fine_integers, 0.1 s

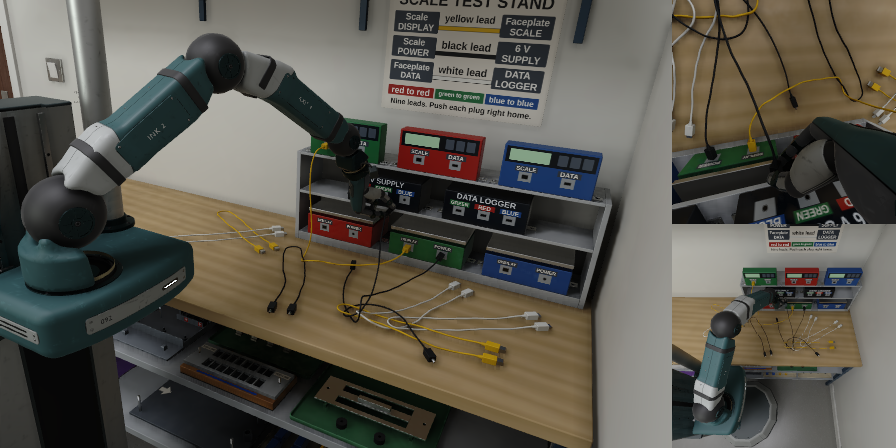R 350 662 164, 61 67 -41, -50 -8 -86, 4, tips 16 33 124, 16 60 126, 6 45 63. Base. Camera 725 -454 584, -39 84 -37, 90 44 5
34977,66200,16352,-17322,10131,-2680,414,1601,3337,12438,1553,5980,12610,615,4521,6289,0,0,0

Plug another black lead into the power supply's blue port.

34973,66236,16405,-17304,10128,-2697,0,1701,4135,12220,1701,5071,12325,679,4427,6366,14,0,3
